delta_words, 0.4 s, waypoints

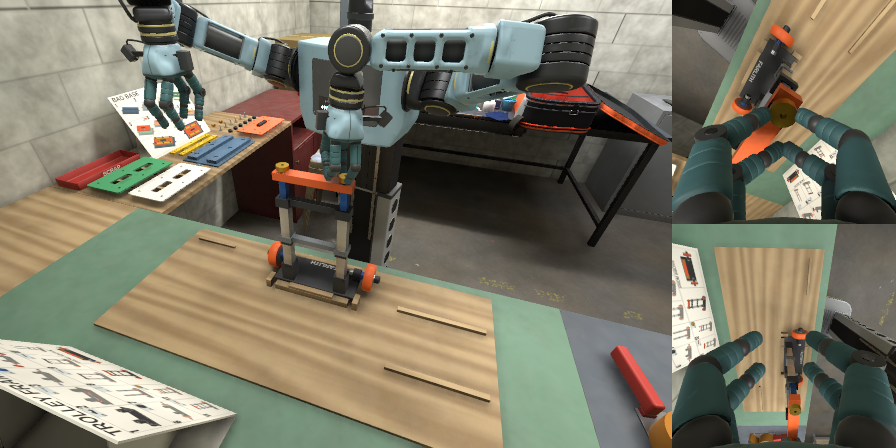R -309 213 655, 1 100 1, 29 -1 96, 40, tips 18 -28 131, 19 28 131, -19 28 131, -19 -28 131. L 9 291 569, -8 100 -2, 26 0 -97, 20, tips 18 17 130, 19 -19 131, -19 -5 125, -19 4 125. Base. Camera 652, 1 58 81, 100 -3 0

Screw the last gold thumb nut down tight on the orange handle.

R right 0 tipaway 0 close 1t500501499i500500500m500500500r500500500 L away 2 cw 7 close 15t501470483i500547465m500530477r500470477 B501500500
